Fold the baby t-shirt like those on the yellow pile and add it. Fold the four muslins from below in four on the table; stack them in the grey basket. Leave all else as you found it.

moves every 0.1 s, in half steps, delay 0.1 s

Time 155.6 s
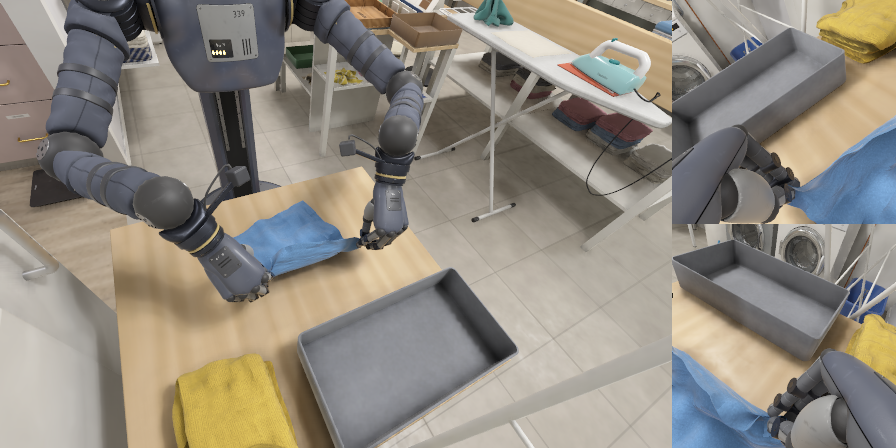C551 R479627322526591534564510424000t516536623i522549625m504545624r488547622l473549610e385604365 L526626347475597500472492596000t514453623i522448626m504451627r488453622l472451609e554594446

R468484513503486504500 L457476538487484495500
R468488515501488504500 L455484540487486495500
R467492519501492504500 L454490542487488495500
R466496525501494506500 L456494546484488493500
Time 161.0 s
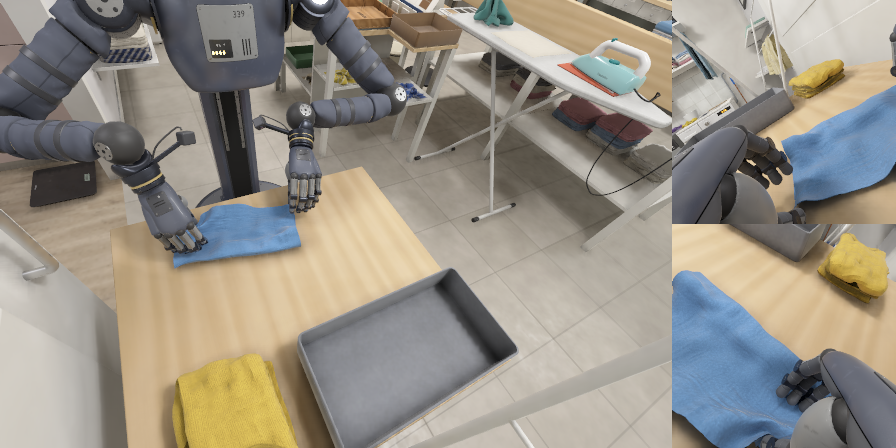C551 R437639354513596526551516415041t515518624i521574625m504574625r488573621l472575610e341605383 L487638379494588452476545586036t515479624i521428625m504429626r488429622l472429609e552613468

R496500503t500501500 L499498506t500499500i500501500
R496500503 L500498508
R496490501498494500500r500499500 L503492516502504500500
R494478501496488501500 L506484521506508499500
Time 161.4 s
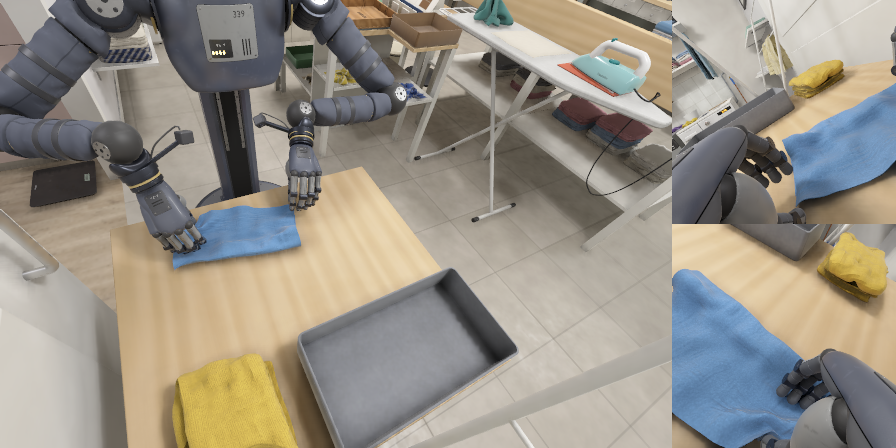C551 R436639354513596526551516416040t515519624i521574625m504575625r488576621l473577609e340605383 L487637380493588453476545586035t515478624i521428625m504429626r488428621l472426610e552613469

R492466500494480501500 L513474524509512496500
R489462498492474502500 L515468523511516494500
R489462496490472500500 L518468517513520495500
R489468496489472498500 L518470509513520495500
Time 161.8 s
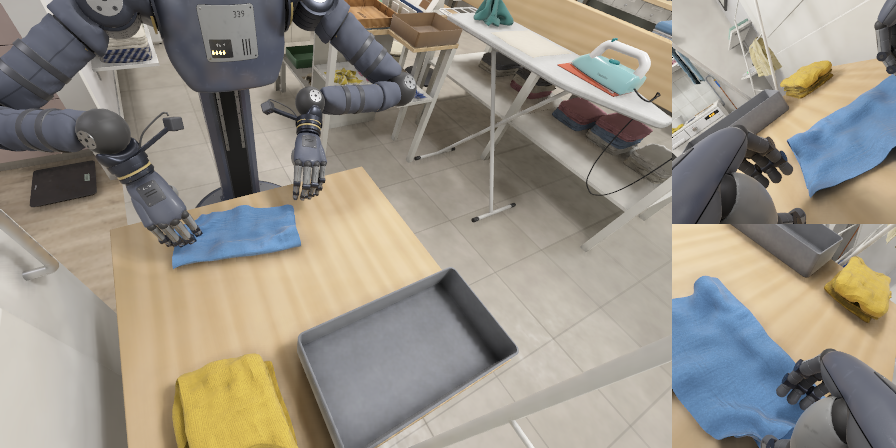C551 R434632354508597523564512424040t515519624i521574625m504575625r488575621l473577609e338601382 L490632385492591459487539591035t515478624i521428625m504429626r488428621l472426610e558606472

R487470495489472498500 L517470505513520495500
R485472495491472498500 L515472503513522495500
R485474495491472498500 L516474499513522495500e524438499
R484478493491472498500 L515474495515520495500e521442494
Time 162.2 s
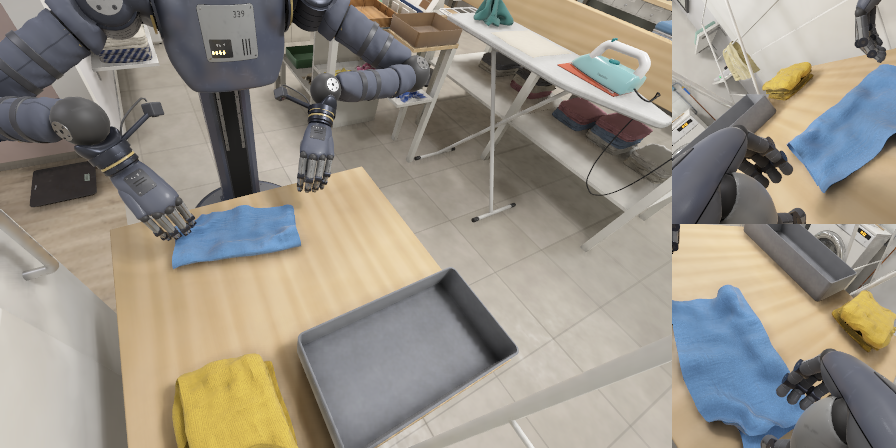C551 R431626352505598517579506439040t515519624i521574625m504575625r488575621l473577609e335595382 L493626387490595470503530595035t515478624i521428625m504429626r488428621l472426610e564594473

R484482493489472496500 L514476491515520495500
R484486493491472496500 L512480487513520495500
R485492495493478497500 L510486488510516498500
R489494494496486499500 L506490491508512498500
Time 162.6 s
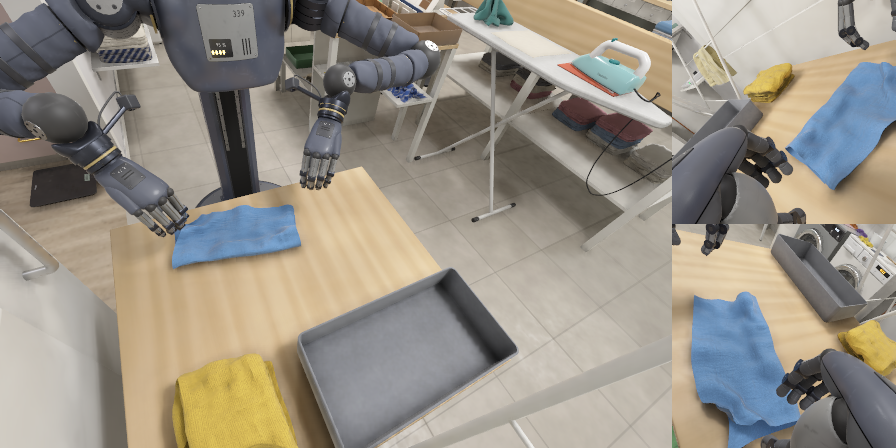C551 R428622351505599511590500456040t515519624i521574625m504575625r488575621l473577609e331591384 L496621385490598481518520596035t515478624i521428625m504429626r488428621l472426610e567584471

R496498499498492500500 L503494495
hold
L500500500500500500500
R500500500
hold
R500504500499496496500
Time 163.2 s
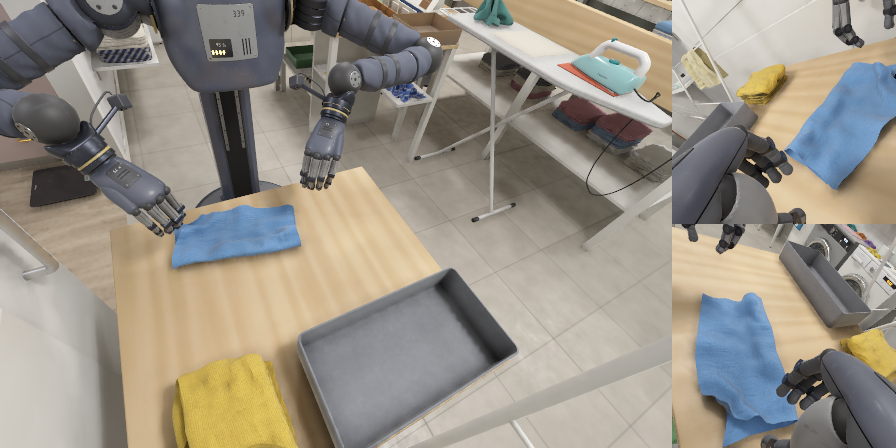C551 R427622350505599510592500460040t515519624i521574625m504575625r488575621l473577609e330590384 L497620384489598484522518596035t515478624i521428625m504429626r488428621l472426610e567581470

R498506500498492490500
R498512500495486485500
R498516500494482481500
R498518500496482480500
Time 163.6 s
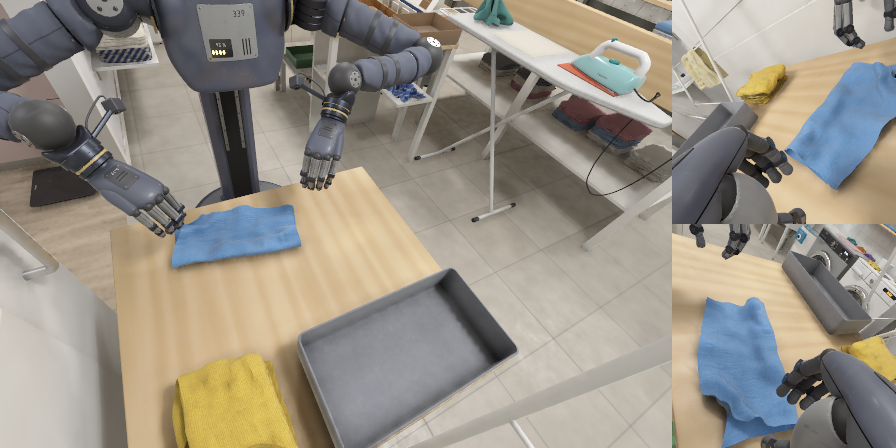C551 R427623350509599509593495464040t515519624i521574625m504575625r488575621l473577609e328589386 L497620384489598484522518596035t515478624i521428625m504429626r488428621l472426610e567581470

R500518500496482480500e485494515
R500520500496482478500
R500520500496482478500
R502522498494482479500 L500500500
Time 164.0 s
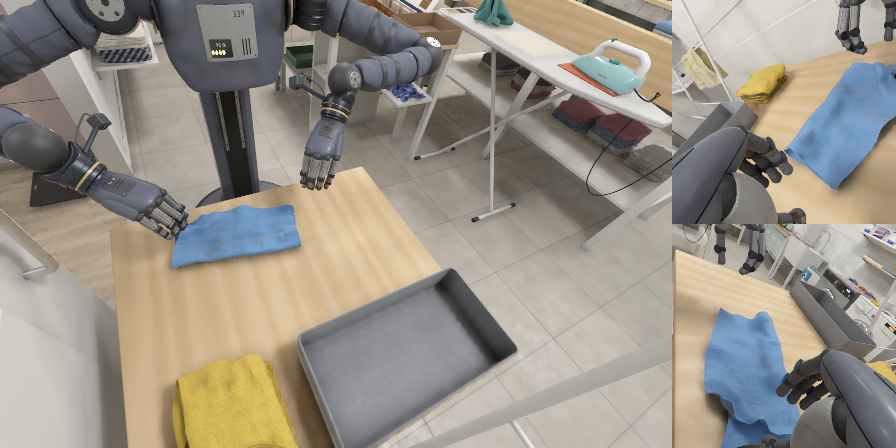C551 R427627350524597507595478480040t515519624i521574625m504575625r488575621l473577609e324588390 L497620384489598484522518596035t515478624i521428625m504429626r488428621l472426610e567581470

R504524499494482479500
R511526504496482482500
R520528506499484484500
R526524509499488486500
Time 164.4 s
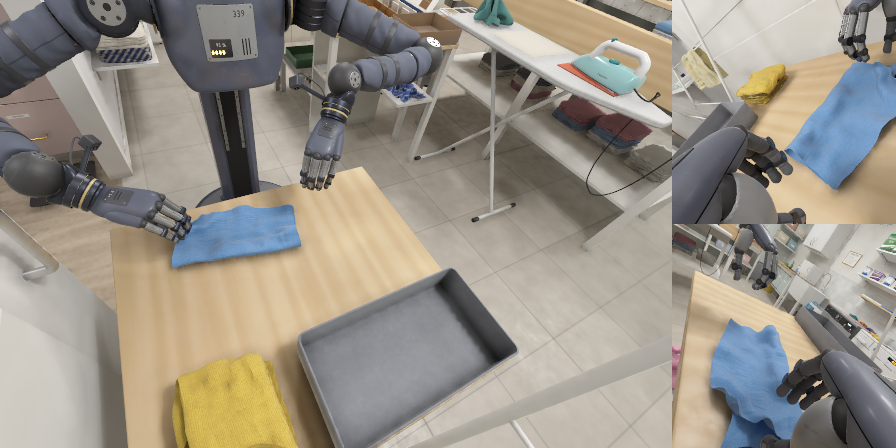C551 R429632350537592508593463493040t515519624i521574625m504575625r488575621l473577609e325594393 L497620384490598484522518596035t515478624i521428625m504429626r488428621l472426610e567581470

R529520510500492490500
R531514512501494496500
R533508512
R528502508
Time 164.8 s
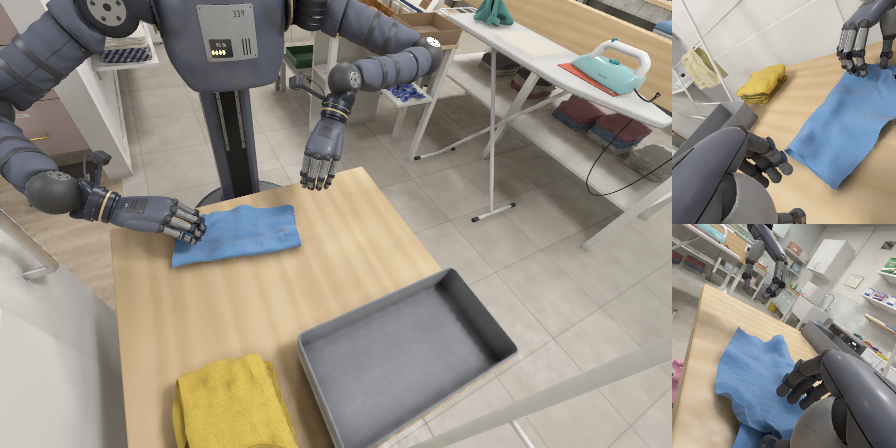C551 R435636353544589511590456500040t515519624i521574625m504575625r488575621l473577609e330603393 L497620384490598484522518596035t515478624i521428625m504429626r488428621l472426610e567581470

R520500508
hold
R502500502
hold
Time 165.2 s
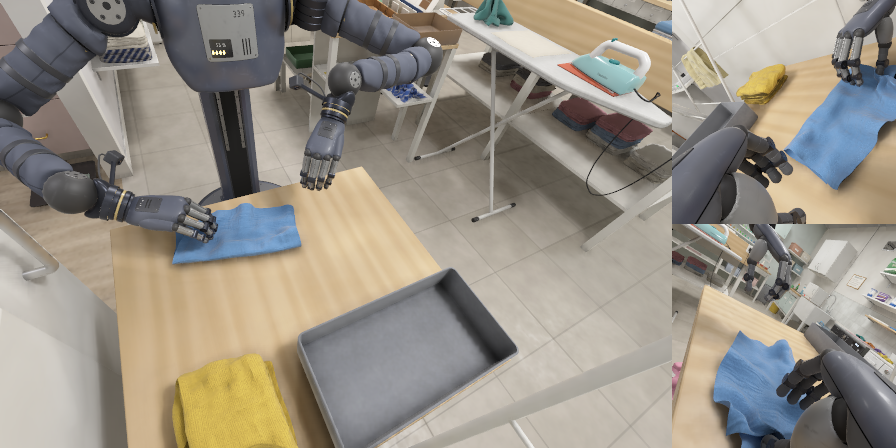C551 R439637354544589511590456500040t515519624i521574625m504575625r488575621l473577609e333605391 L497620384490598484522518596035t515478624i521428625m504429626r488428621l472426610e567581470

R500500500
Rt500503500i500497500m500497500r500497500l500497500
R499500504499498504500t501508499m500498500r500495500l500495500
R495500507498496511500t500503500m500498500r500498500l500497500
R494500509497492515500t500508499i500496500m500498500r500495500l500495500
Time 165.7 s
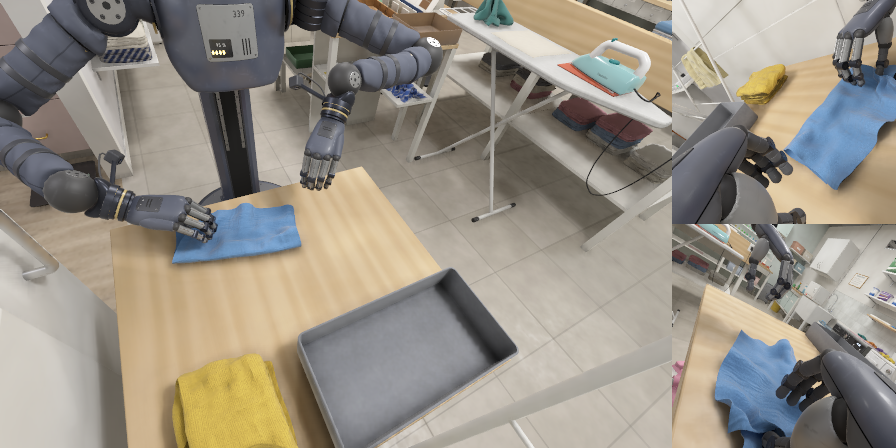C551 R439637355542590511591458501033t516524624i521572625m504573625r488571621l472573609e333605391 L497620384490598484522518596035t515478624i521428625m504429626r488428621l472426610e567581470

R494500511496488519500t501516496i500491498m500495499
R497500513497488523500t500497500i500501500m500499500r500501500l500502500
R498500511497488523500i500504501
R498502509496488521500m500502501l500503500
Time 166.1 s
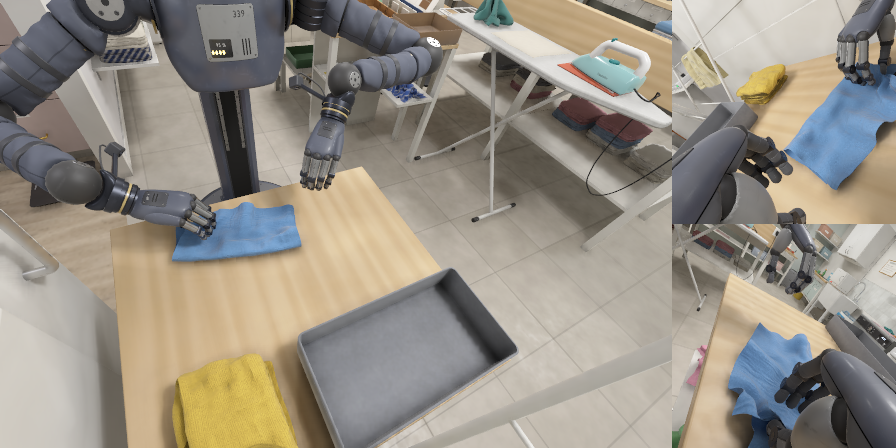C551 R438637357529595512595470508020t516533622i521566624m504569625r488569621l472571609e334602387 L497620384490598484522518596035t515478624i521428625m504429626r488428621l472426610e567581470

R500502508496488521500
R502506508494490522500
R503510505494490522500
R505508505495492517500
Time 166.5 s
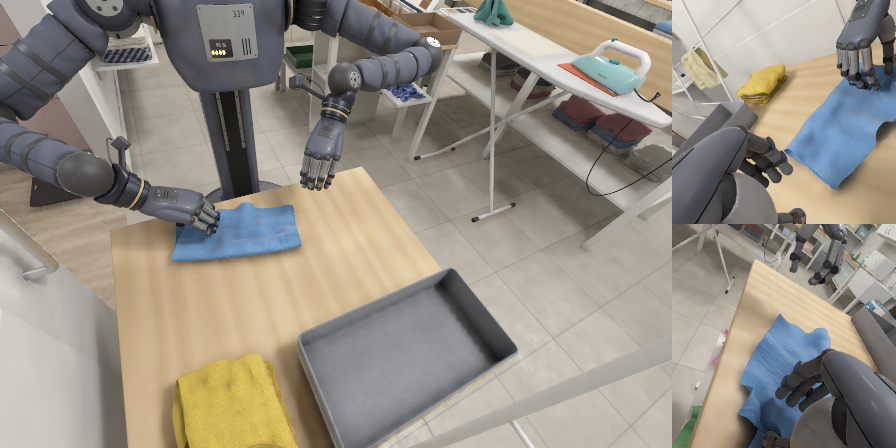C551 R437638358512599510598486517034t515522624i521572626m504571625r488572621l472574609e338601383 L497620384490598484522518596035t515478624i521428625m504429626r488428621l472426610e567581470

R505506503496494511500
R500504502497498507500
hold
hold
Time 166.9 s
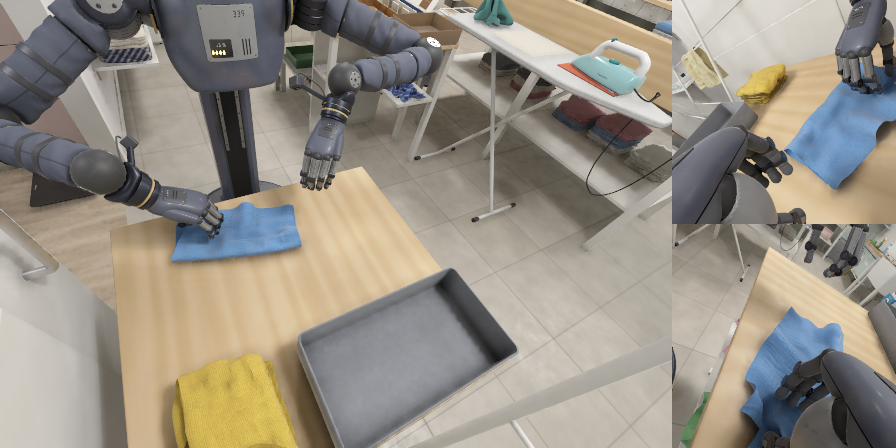C551 R437640359502600507598496521034t515522624i521572626m504571625r488572621l472574609e342602380 L497620384490598484522518596035t515478624i521428625m504429626r488428621l472426610e567581470

hold
R498500500t500504501i500494500m500495500r500495500l500495500
R496500499
R494500499t500505500i500494500m500494500r500495500l500495500
R494502499t500506500i500494500m500494500r500495500l500495500
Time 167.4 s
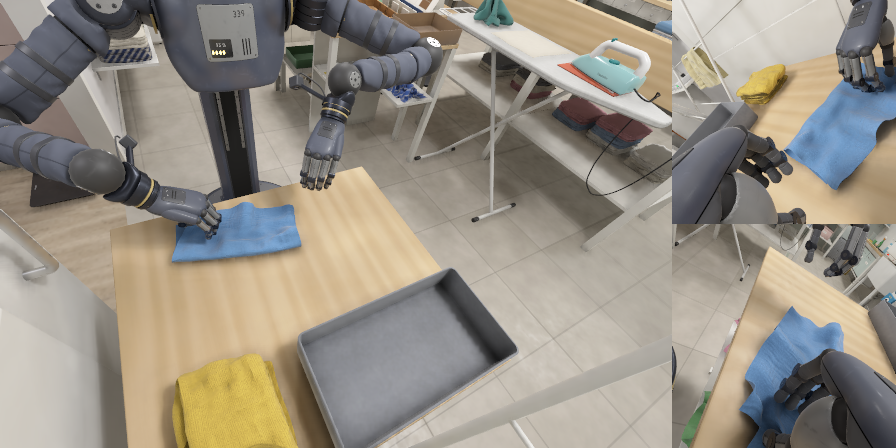C551 R437640359502600507598496521026t515525625i521566626m504567626r488567621l472569609e342601380 L497620384489598484522518596035t515478624i521428625m504429626r488428621l472426610e567581470

R494500499t500506500i500494500m500494500r500495500l500495500
R494500499i500494500m500494500r500495500l500495500
R494500499t500505500i500494500m500494500r500495500l500495500
R494500499t500506500i500494500m500494500r500495500l500495500
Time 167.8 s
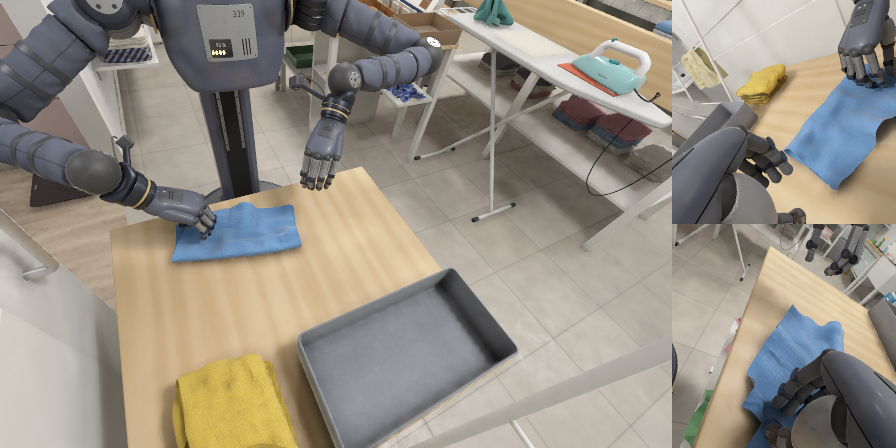C551 R435640359502600507598496521013t515531625i521559626m504559626r488561622l472563609e341601381 L497620384489598484522518596035t515478624i521428625m504429626r488428621l472426610e567581470

R493500497t500506500i500493500m500494500r500495500l500495500
R493500497t500506499i500493499m500494499r500495500l501495500
Rt500506499i500492498m500494499r500495500l501495500
R496502499t500506499m500494499r500495500l500495500
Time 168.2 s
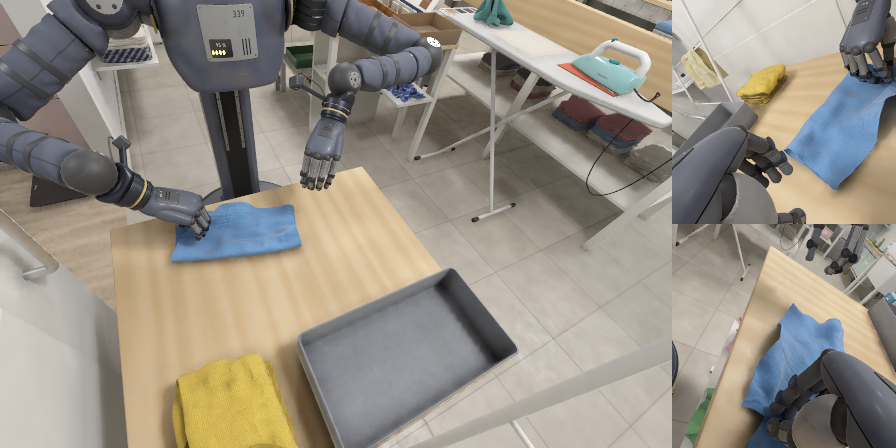C551 R434640358502600507598496521001t515537625i521553626m504553626r488555622l472557609e340600381 L497620384489598484522518596035t515478624i521428625m504429626r488428621l472426610e567581470

Rt500503500i500496499m500497500r500494500l500494500
Rt501518493i499490496m500495497r500494500l500495500
R498500500500498500500t503534485i498481492m501491495
Rt505544475i497475487m501488493
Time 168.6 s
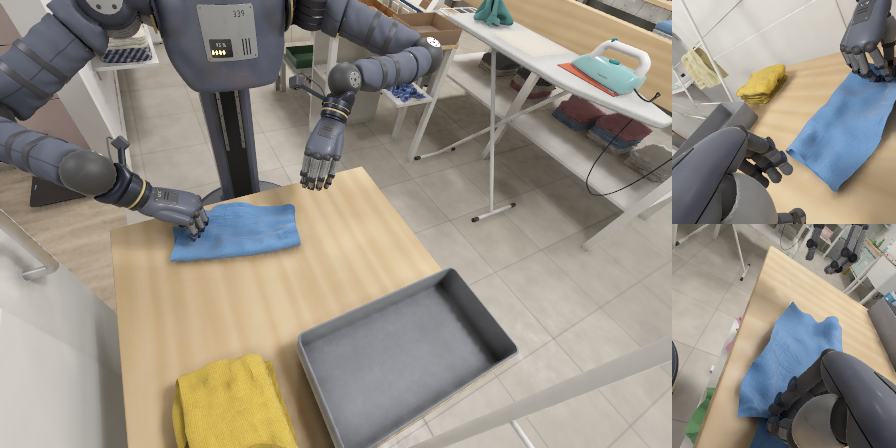C551 R433640358502600507598496521000t516538625i521551626m504550625r488548622l472550609e339600381 L497620384490598484522518596035t515478624i521428625m504429626r488428621l472426610e567581470

Rt505542476l500499500
Rm500488493
hold
Rm499486493
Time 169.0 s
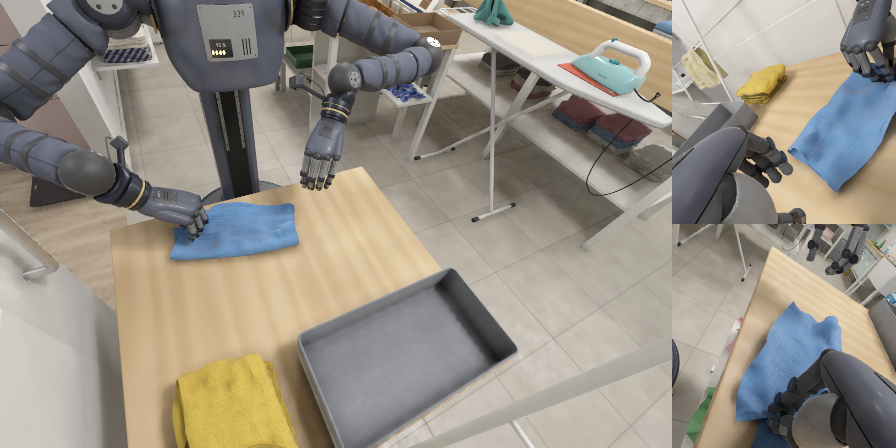C551 R433640358502600507598496522000t516541624i522551626m505549625r488547622l472549609e339600381 L497620384489598484522518596035t515478624i521428625m504429626r488428621l472426610e567581470

R500498500i496474487
R500494500t505540476
R498488500
R494484499t505541476m500490494
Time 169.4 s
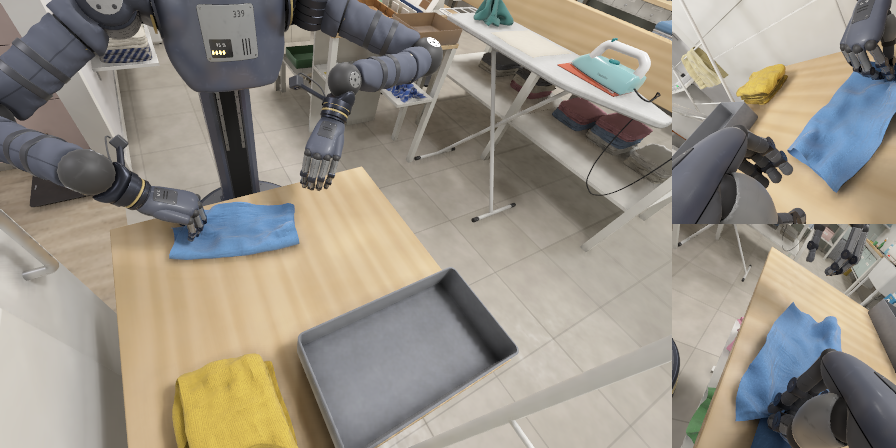C551 R433639358502600507598496522000t516541624i522551626m505547625r488547622l472549609e339600381 L497620384489598484522518596035t515478624i521428625m504429626r488428621l472426610e567581470

R489484498
R485486495i496474486
R487490495
R489496496
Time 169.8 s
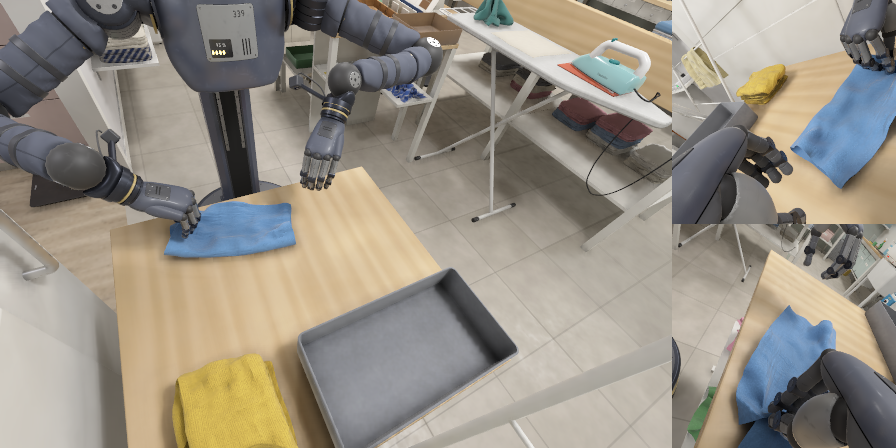C551 R431636357502600507597496522000t516542624i522552626m504545624r488547622l472549609e337598381 L497620384489598484522518596035t515478624i521428625m504429626r488428621l472426610e567581470

R491498498t505540476i496472486
hold
hold
hold
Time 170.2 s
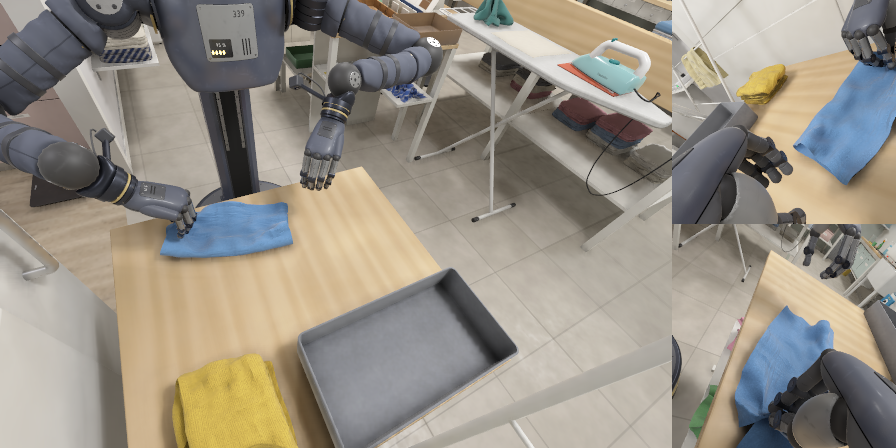C551 R429636357502600507598496522000t516543624i522552626m504545624r488547622l472549609e336597382 L497620384490598484522518596035t515478624i521428625m504429626r488428621l472426610e567581470

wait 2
L500500500500502500500t500499500i500501500m500501500
R500500500500502500500 L501500496502508500500t500496500i500502500r500502500l500502500
L500500492502514498500t501489498i500506499m500503499
R498502498500502500500 L499500486502522498500t500496499i500502499m500502499
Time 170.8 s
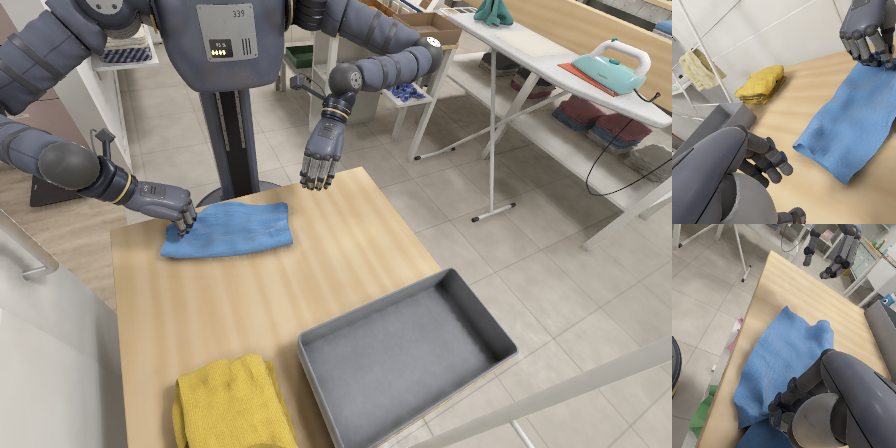C551 R429636357502600507598496521000t516543624i522553626m504545624r488547622l472549609e336597382 L497620384489598485524517596033t515477624i521429625m504429626r488429621l472427610e567581470

R496502499500504498500 L498502480503530495500t500502500i500500501m500501500
R496504499 L496502478503532495500i500498501
R498504498500504500500 L494502479503532495500
R498504498500504500500 L494504479504534497500
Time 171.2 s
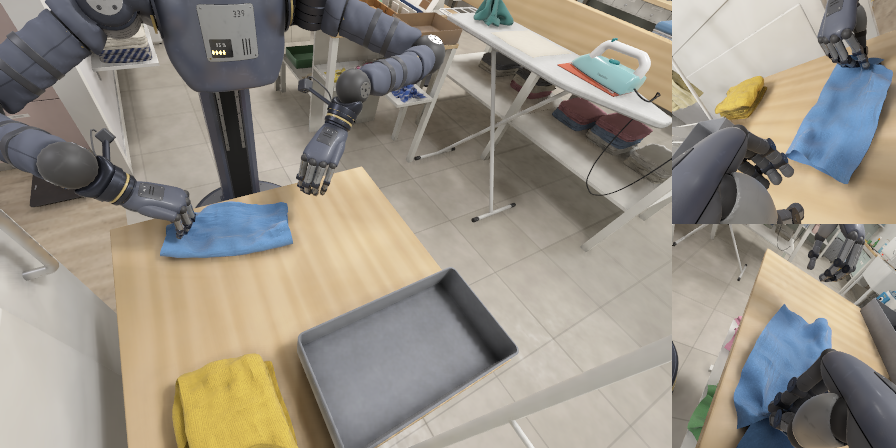C551 R429636357503600507598495520000t516543624i522553626m504545624r488547622l472549609e335596383 L496621380490599489543514589029t515474624i521431626m504431625r488430621l472428610e567578466

R498502498502504500500 L492504479504534497500
R496502499502504498500 L490504482503532495500
R496504499500504498500 L488504482503532495500e486492460
R496506499 L485506485503534495500
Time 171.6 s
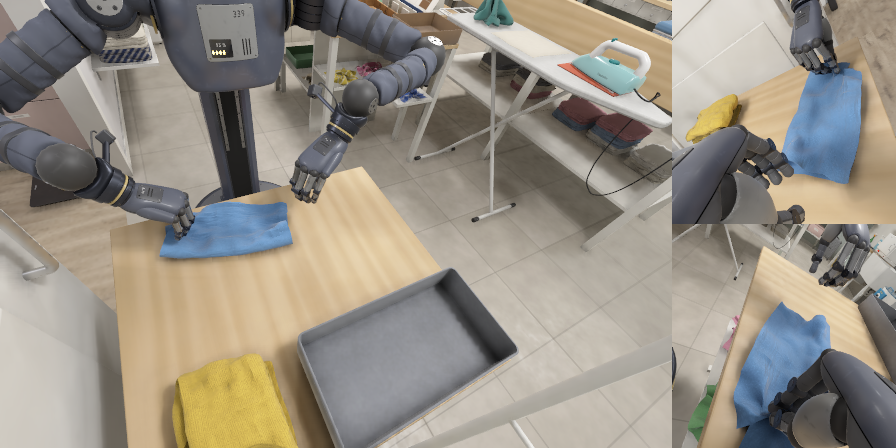C551 R428637356504600508599495516000t516543624i522553626m504545623r488547622l472549609e334596383 L495622376491599494564510576030t515475624i521431626m504431625r488430621l472428610e565577459

R498504498500504500500 L485508485503534495500
R498504498500506498500 L483510485501534496500
R498506498500508498500 L481512486499534494500
R498506498498508498500 L477516486499532494500
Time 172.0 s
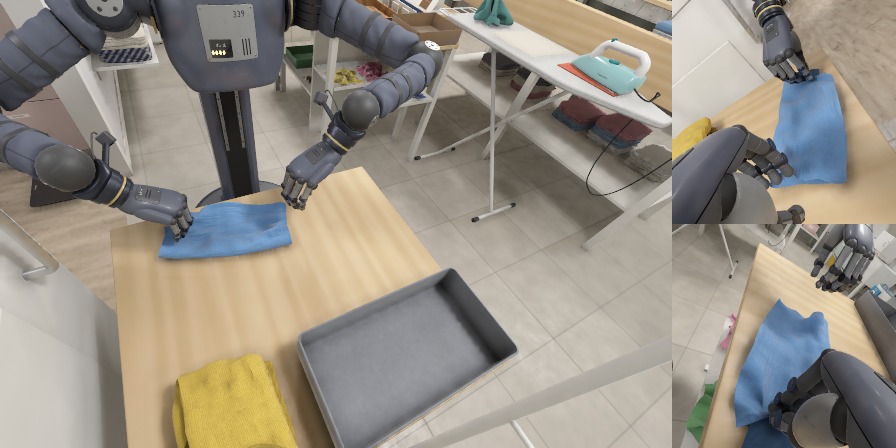C551 R428638356505600507599494514000t516543624i522552626m504544623r488547622l472549609e333596384 L492623373493600498579507561030t515475624i521431626m504431625r488430621l472428610e561578450

R498506500498508498500 L475520487501532494500
R496508501500508498500 L474524485501532494500
R496508499500508498500 L474526485499532494500
R498508498500506500500 L477520488499526496500
